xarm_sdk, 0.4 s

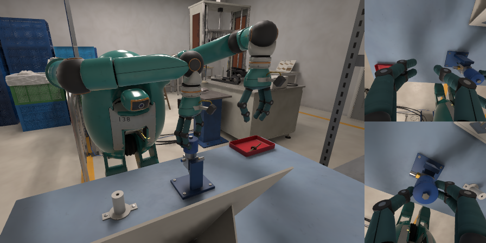R 456 99 162, 0 0 -100, 44 -90 0, 39, tips 0 -29 145, 12 27 146, -12 27 146. L 529 283 236, -1 0 -100, -1 -100 0, 34, tips 0 26 145, 12 -25 146, -12 -25 147. Base. Camera 940 -181 424, -84 43 -33, 46 89 -1
right.set_servo_cartesian([456.0, 98.8, 162.3, -179.8, 0.0, 26.1])
right.set_gripper_position(261)
right.move_thumb(0.0, -28.8, 145.2)
right.move_index(11.5, 26.7, 146.2)
right.move_middle(-11.5, 27.5, 146.1)
left.set_servo_cartesian([528.7, 283.0, 236.4, 179.8, 0.3, -0.4])
left.set_gripper_position(229)
left.move_thumb(0.0, 26.0, 145.0)
left.move_index(11.5, -25.1, 146.4)
left.move_middle(-11.5, -24.9, 146.5)
base.move(0.0, 0.0, 0.0)

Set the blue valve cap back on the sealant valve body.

right.set_servo_cartesian([456.3, 98.5, 160.3, -180.0, 0.4, -24.0])
right.set_gripper_position(160)
right.move_thumb(0.0, -5.8, 137.4)
right.move_index(11.5, 10.3, 141.6)
right.move_middle(-11.5, 8.7, 140.5)
left.set_servo_cartesian([528.7, 283.0, 236.5, 179.8, 0.3, -0.4])
left.set_gripper_position(226)
left.move_thumb(0.0, 26.1, 144.9)
left.move_index(11.5, -24.6, 146.3)
left.move_middle(-11.5, -25.0, 146.5)
base.move(-0.1, 0.0, 0.0)
